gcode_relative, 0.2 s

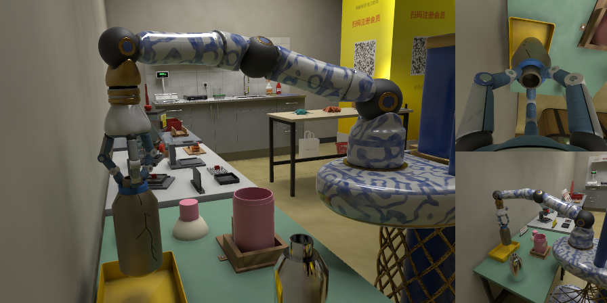R 682 87 284, 1 -1 -100, -95 32 -1, 34, tips 0 -25 145, 21 12 145, -22 12 145. Base. Camera 630 756 475, -21 -95 -22, -97 22 -4

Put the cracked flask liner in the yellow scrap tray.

G91 G1 X0.2 Y4.6 Z-10.5 A0.0 B0.0 C0.0 S18.5
